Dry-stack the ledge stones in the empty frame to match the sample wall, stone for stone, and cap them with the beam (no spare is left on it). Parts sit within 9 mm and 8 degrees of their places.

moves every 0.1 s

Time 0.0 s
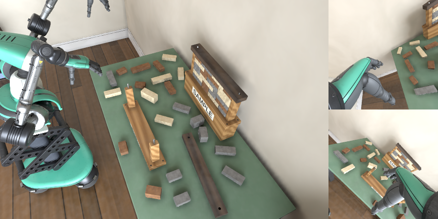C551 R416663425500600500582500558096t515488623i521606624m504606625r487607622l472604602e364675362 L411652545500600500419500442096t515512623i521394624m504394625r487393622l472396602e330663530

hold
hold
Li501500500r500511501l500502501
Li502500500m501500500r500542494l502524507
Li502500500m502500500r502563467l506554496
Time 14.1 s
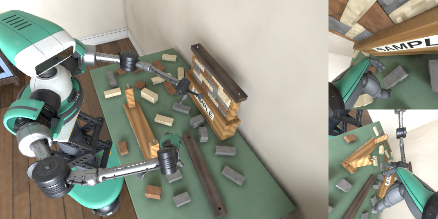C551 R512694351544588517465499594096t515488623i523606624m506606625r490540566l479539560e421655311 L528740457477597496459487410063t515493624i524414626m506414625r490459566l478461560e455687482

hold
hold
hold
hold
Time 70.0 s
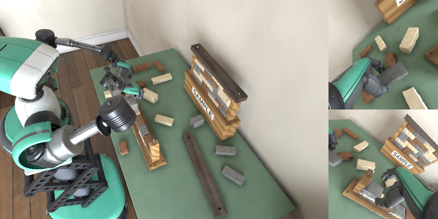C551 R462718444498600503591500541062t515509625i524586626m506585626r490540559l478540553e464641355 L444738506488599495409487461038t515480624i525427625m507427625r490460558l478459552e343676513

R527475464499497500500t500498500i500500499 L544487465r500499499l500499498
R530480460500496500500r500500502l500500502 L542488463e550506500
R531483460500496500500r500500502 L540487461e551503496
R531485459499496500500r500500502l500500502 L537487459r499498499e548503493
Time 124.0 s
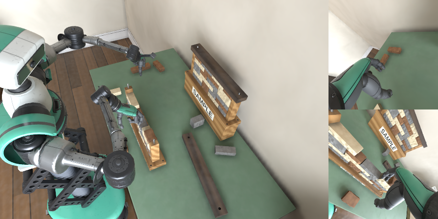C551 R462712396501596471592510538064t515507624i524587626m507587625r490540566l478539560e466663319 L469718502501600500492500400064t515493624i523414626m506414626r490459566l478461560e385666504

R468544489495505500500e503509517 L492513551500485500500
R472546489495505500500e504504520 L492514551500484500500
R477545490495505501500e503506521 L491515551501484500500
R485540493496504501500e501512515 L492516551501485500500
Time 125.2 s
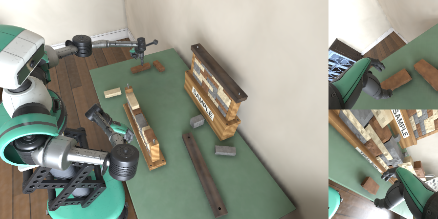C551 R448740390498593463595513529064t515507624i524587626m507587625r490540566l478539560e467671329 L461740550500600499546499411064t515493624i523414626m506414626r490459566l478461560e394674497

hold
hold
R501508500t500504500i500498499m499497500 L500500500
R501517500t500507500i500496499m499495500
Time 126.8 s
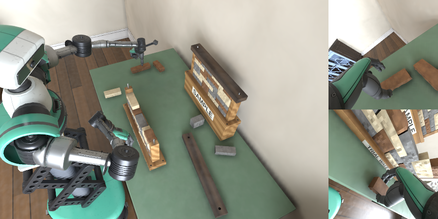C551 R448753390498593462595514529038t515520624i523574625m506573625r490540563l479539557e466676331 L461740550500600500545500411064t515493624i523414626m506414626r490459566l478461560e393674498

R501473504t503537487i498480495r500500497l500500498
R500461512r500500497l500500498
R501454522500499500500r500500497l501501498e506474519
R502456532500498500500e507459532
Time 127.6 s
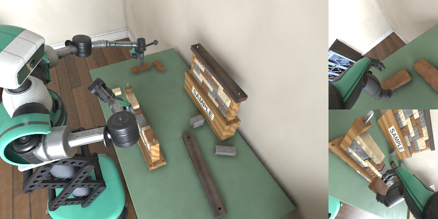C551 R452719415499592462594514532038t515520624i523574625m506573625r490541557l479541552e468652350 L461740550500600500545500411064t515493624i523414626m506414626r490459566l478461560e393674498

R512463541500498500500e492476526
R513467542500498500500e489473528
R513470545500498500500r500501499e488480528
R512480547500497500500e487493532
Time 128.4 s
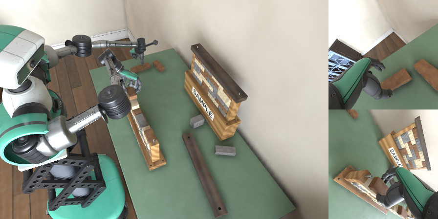C551 R460708446500592461592516537038t515520624i523574625m506573625r490542556l478542551e459645373 L461740550500600500545500411064t515493624i523414626m506414626r490459566l478461560e393674498

R500505501
hold
hold
R499504502502500499500 L499508498t500498500i500502500m500503500
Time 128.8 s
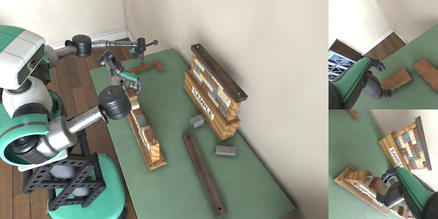C551 R460709446501593462592515537038t515520624i523574625m506573625r490542556l478542551e459646373 L461740550500600500545500411064t515493624i524414626m506414626r490459566l478461560e393674498

R498509504503499500500 L499517497t500495500i500504500m500505500
R497510505 L499523497i500504500m500505500
R497508505502500500500 L499525497t500496500i500504500m500505500
R498505504 L499521499t500496500i500505500m500506500
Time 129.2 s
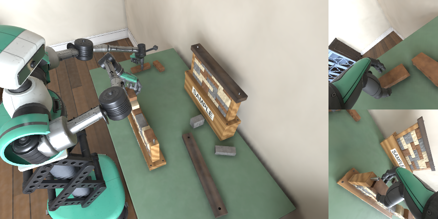C551 R459713448501594465591513538038t515520624i523574625m506573625r490542556l478542551e459648374 L461750549500600500545500411053t515488624i523419626m506420626r490459566l478461560e395678495

R499503502501500500500 L500515499t500496500i500505500m500506500
R499501501 L500508500t500496500i500505500m500506500
L500504499t500496500i500505500m500506500
Lt500496500i500505500m500501500
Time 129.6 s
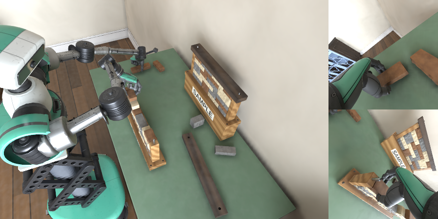C551 R459714448501594466591513538038t515520624i523574625m506573625r490542556l478542551e458649375 L461753549500600500545500411043t515483625i523425626m506426626r490459566l478461560e396680493

Lt500496500i500506500m500500499
L500500500t500499500i500501500m500502499
Lt501485497i499507498m500509497r500500498l501499499
R500500501t502528492i499485497m499485495r500501500 L500498500t502471492i499514496m500516495r500500497l501500497
R500501501t501510498i500495499m500495498r500501500 L500489500500503500500t504462487i498519495m499519493l501500497
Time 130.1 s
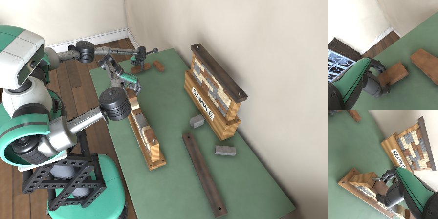C551 R459714449501594466591513538038t515520624i523574625m506573625r490542556l478542551e458649375 L461753549500600500545500411038t515481624i523427625m507427625r491459565l479461558e396681493

R499501500t500499500i500501500m500501500r500499500 L500477500500508500500r499500497l501500497
Rt500499500i500501500r500499500 L501463497500512499500t503462487i498520495m499520493r499500497e476480523
R499498500t500499500i500502500m500502500 L502454493500515499500t503463487r500500497l500500498
R499491500t500499500i500502500m500502500 L504452487500517500500r500500497l500500498
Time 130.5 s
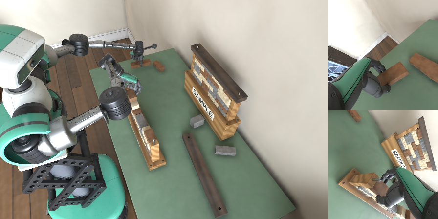C551 R459714449501594466591513539043t515517624i524576625m506575625r490542556l478542551e458648375 L461740548501600500530500405037t515481624i524428625m506428625r490460561l479461555e387674502

R500484498t500494500i500505500m500505500r500500501l500499501 L507457480500518500500
R507476494501499500500t500490500i500510500m500510500r500498503 L511463473500518500500r500499497l500499498
R516474488501498500500t500490500i500510500m500509500r500499506l500499504 L513470468499517500500
R528483478502497500500t500495500i500505500l501497505 L514476465499517500500e496489504
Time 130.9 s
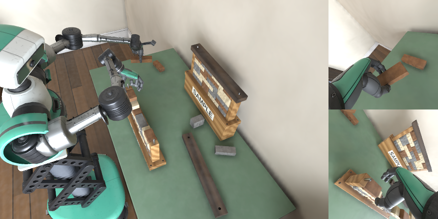C551 R461707448501594467591513540058t515510624i524584625m506583625r490541558l478541552e460645370 L465726539501600501507501400037t515481624i524428625m506428625r490459558l479460553e380668506

R538495469503495500500r500500503l501499506e516494458 L515480463500517500500r500499498l500499499
R542506465504493500500r500500502 L516486462500517500500
R541513464504493501500r500500502l500500503 L516492462500517500500
R538520463504493501500r500500502 L514498461499518500500
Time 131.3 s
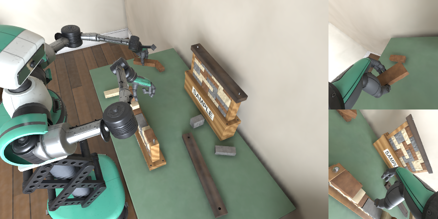C551 R479707433504596472587511549064t515507624i524587625m506586625r490541563l479539558e467645350 L472719521501600501478501402037t515481624i524428625m506428625r490458556l478459552e381666506

R535524463504493500500r500500502e506512451 L513501459499518500500
R532525462504494500500r500500502e502511452 L512502458500517500500
R531525460504494501500e498512452 L511502460500516500500r499499499l500499499
R530524458504493501500 L509501468500513500500
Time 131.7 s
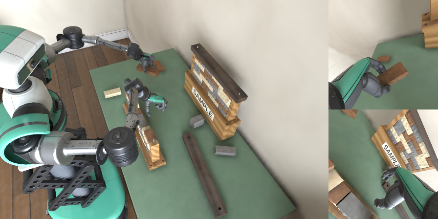C551 R494718417505597478581509558064t515507624i524587625m506586625r490540566l479539559e468651329 L478720504500600500454500411037t515481624i524428625m506428625r490458556l478459551e383667505

R528523459504493501500 L506499476500510500500
R523521467503495501500 L502500487
R518515477502496500500 L501498497499502499500
R510508488501498500500
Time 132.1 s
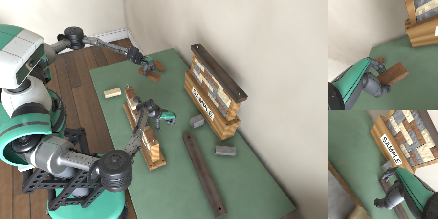C551 R504727403505598483576507565064t515507624i524587625m506586625r490540566l479539559e465656314 L480720497501600500446501416037t515481624i524428625m506428625r490457555l478458551e384667504

hold
hold
hold
hold
hold
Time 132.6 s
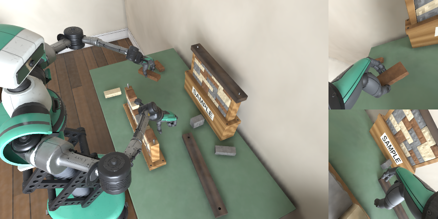C551 R505727402505598483576507565064t515507624i524587625m506586625r490540566l479539559e465656313 L480720498501600500446500416037t515481624i524428625m506428625r490457555l478458551e384667504

hold
R499498500
hold
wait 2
B500498502
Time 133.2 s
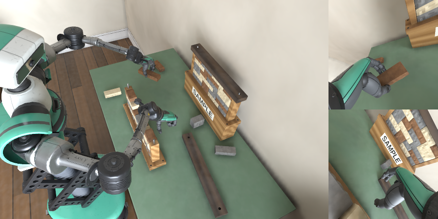C551 R505727402505598483576507565064t515507624i524587625m506586625r490540566l479539559e465656313 L480720498501600500446500416037t515481624i524428625m506428625r490457555l478458551e384667504

B500491509
B500480519
B499470529
B499461537
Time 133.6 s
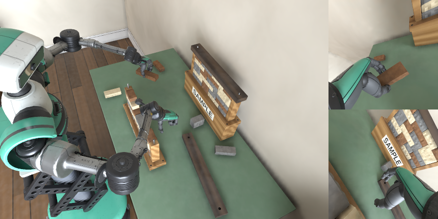C551 R507727403507598483571507570064t515507624i524587625m506586625r490540566l479539559e471656312 L475721497501600500452500412037t515481624i524428625m506428625r490457555l478458551e380667498

B500453544
B501447550
B501444554
B500443556
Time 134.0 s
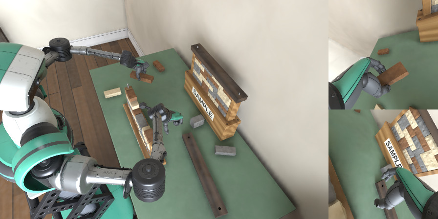C551 R513727402509598485560507580064t515507624i524587625m506586625r490540566l479539559e490656308 L467720491501600500465500406037t515481624i524428625m506428625r490457555l478458551e373667479

B500444555
B500446552
B501450548
B500456542
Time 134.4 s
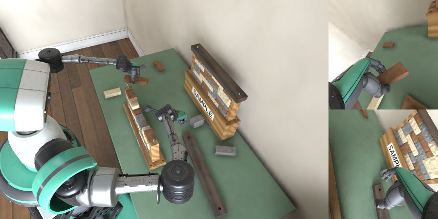C551 R518727404511598486547507588064t515507624i524587625m506586625r490540566l479539559e511656307 L460720484501600500480500402037t515481624i524428625m506428625r490457555l478458551e368667458

B500464534
B499474525
B500484516
hold
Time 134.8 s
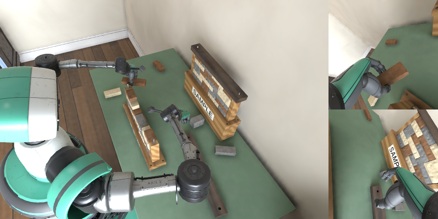C551 R521727405512598487541507591064t515507624i524587625m506586625r490540566l479539559e521656308 L457720481501600500487500401037t515481624i524428625m506428625r490457555l478458551e367667447

hold
hold
hold
hold
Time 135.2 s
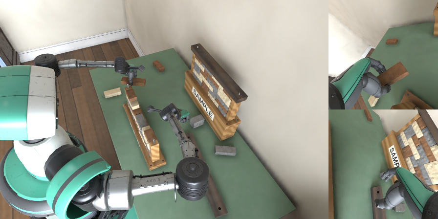C551 R520727405512598487541507591064t515507624i524587625m506586625r490540566l479539559e521656308 L457720481501600500487500401037t515481624i524428625m506428625r490457555l478458551e367667447

R502499497 L501496497
R509493492501500501500 L503490494500504500500
R517487486502500502500 L508482489500508500500
R527480479503500502500 L517474484500512500500
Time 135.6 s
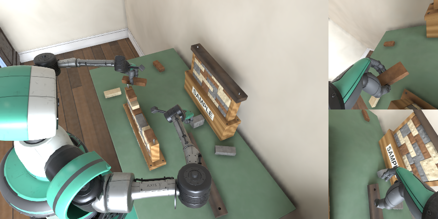C551 R526723401510599489541506591064t515507624i524587625m506586625r490540566l479539559e522655303 L459716478501600500479500402037t515481624i524428625m506428625r490457555l478458551e367666447

R533477473503501503500 L526469478500515500500
R537475470503501503500 L530469473500516500500
R538475471503501503500 L529472468500517500500e515491499
R537475472503501503500 L523478463500517499500e510490500
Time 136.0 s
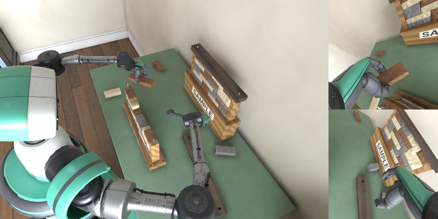C551 R539714391506600493542504591064t515507624i524587625m506586625r490540566l479539559e521654288 L470705468500600500459500409037t515481624i524428625m506428625r490457555l478458551e374662447

R535474472504500503500e493496471 L517481458500517499500
R535475471503500503500 L510486454500517500500
R535474472503501503500 L507487452500517500500
R528482477502501503500 L502494450500517500500
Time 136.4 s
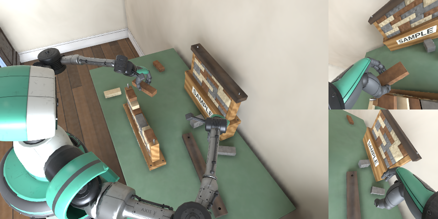C551 R556702377501600499543501591064t515507624i524587625m506586625r490540566l479539559e518653277 L476699446500600501435501424037t515481624i524428625m506428625r490457555l478458551e376659447

R520486484 L500497450500517500500
R510492492 L496502452499517500500
R503497498500500500500 L494508453499517500500
L492516458499517500500
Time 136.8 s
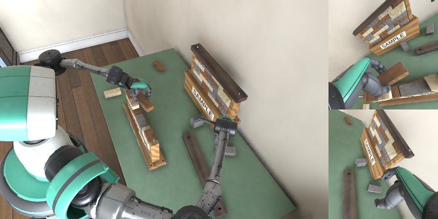C551 R560700374499600499542501591064t515507624i524587625m506586625r490540566l479539559e517653275 L475701425501600501417501444037t515481624i524428625m506428625r490457555l478458551e376661447

L491523464500517500500
L493524477500513500500e493509501
L496521489499509500500e495506500
L499512497499505500500
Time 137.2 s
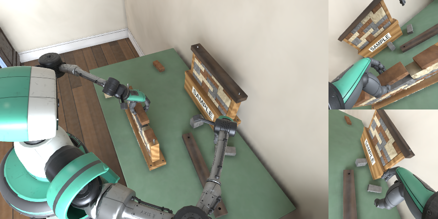C551 R560700375500600499542501591064t515507624i524587625m506586625r490540566l479539559e517653275 L472711417500600500409500459037t515481624i524428625m506428625r490457555l478458551e373665447

hold
hold
hold
L499501501
L498503501
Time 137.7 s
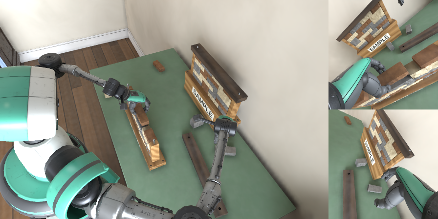C551 R560700374500600499543501591064t515507624i524587625m506586625r490540566l479539559e517653275 L472712417501600500409501460037t515481624i524428625m506428625r490457555l478458551e373666447

L498505501
L498507500
L499510500
L500511500
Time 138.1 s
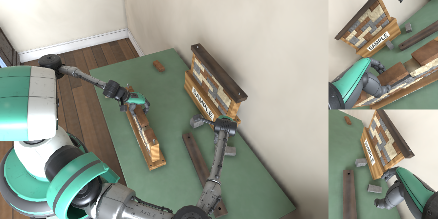C551 R560700375500600499542501591064t515507624i524587625m506586625r490540566l479539559e517653275 L472715417501600500409501460037t515481624i524428625m506428625r490457555l478458551e372668447

L500510500
L499509499
L499507500
L500504500
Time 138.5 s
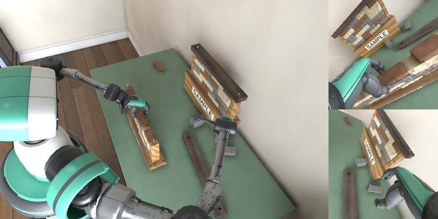C551 R560700375500600499542501591064t515507624i524587625m506586625r490540566l479539559e517653275 L472720417501600500409501460037t515481624i524428625m506428625r490457555l478458551e372670446

hold
hold
hold
R505512500 L500501500t501480495i499510498m500510497
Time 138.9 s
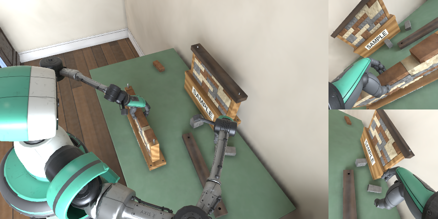C551 R560700375500600499542501591064t515507624i524587625m506586625r490540566l479539559e517653275 L472721417501600500409501460037t515481624i524428625m507428625r490457555l478458551e372670446

R511525499500499500500 Lt499500500i500501500m500501500
R517536493500495500500 Lt500501500i500499500m500499500
R521540485500492500500 L500497499t500501500i500498500m500498500
R524542480500491500500e500508501 L500489499t501500500i500498500m500498500
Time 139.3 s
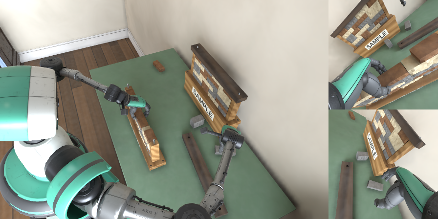C551 R568716371499600499535501594064t515507624i524587625m506586625r490540566l479539559e518657277 L472720417501600500409501460043t515484625i524426626m507426625r490457555l478458551e372670446

R525539482500491500500e503507509 L499481500t500501500i500497500m500497500
R525534498500491499500 L496473503500495500500t500507500i500492500m500492500r500501504l501501503
R522531516500491499500 L492468507499489500500t500511500i500488500m500488500l500501503
R518527532500491500500 L484468515499484501500t500508500i500491500m500491500r500502507l501502506e491483503
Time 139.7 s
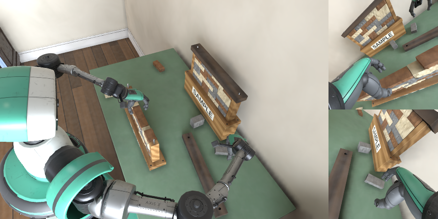C551 R578731372499600499522501598064t515507624i524587625m506586625r490540566l479539559e520661286 L469708419501600499413501450061t515492625i524416626m507416626r490458559l478459553e371666447

R514524540500491500500 L476469522500482501500r500501504l500501503
R507522533500492499500 L471475527500482500500l500500503
R502520520500494499500 L467482530500482500500t500499500r500500502l500500502
R501511509 L466488532500482501500t500499500
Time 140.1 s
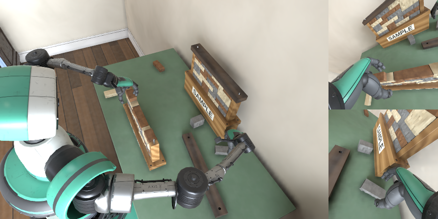C551 R581740384499600499512501599064t515507624i524587625m506586625r490540566l479539559e521669307 L457699431501600500430501428064t515493625i524414626m507414625r490459563l478460558e361661447

R500504503 L467493533500482501500r500500502
L468499535500482501500r500500502l501500501e469496496
L470505536500482501500e472497495
R500499500 L472510537500482501500e477500494
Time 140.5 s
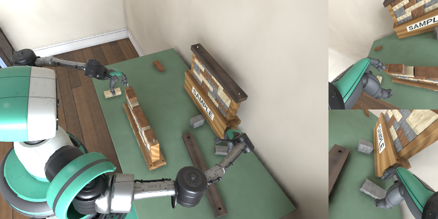C551 R581740384499600499512501599064t515507624i524587625m506586625r490540566l479539559e520670308 L445699444501600499449500414064t515493625i524414626m507414625r490459565l478460559e348659445

L473514538501482501500l500501501
L475517537501482500500
L477521536500482500500
L479524536500482500500
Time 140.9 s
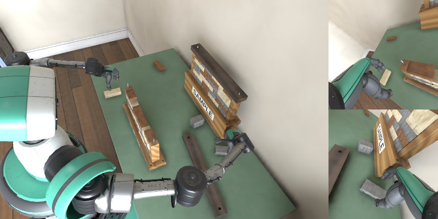C551 R581740384500600499512501599064t515507624i524587625m506586625r490540566l479539559e520670308 L433707462501600500477500403064t515493625i524414626m507414625r490459566l478461560e341661443

L481526536500482501500
L482527535501482501500
L483528534501482500500
L485530533500482500500
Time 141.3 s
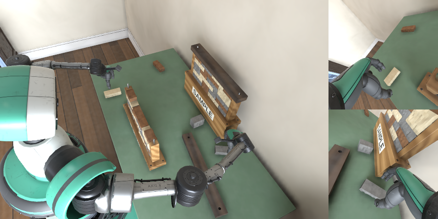C551 R581740384500600499512501599064t515507624i524587625m506586625r490540566l479539559e520670308 L425719478501600500504500400064t515493625i524414626m507413625r490459566l478461560e340664442

L486532532500482500500e509506503
L488535528501482500500
L491536524501483500500
L494532515500486500500
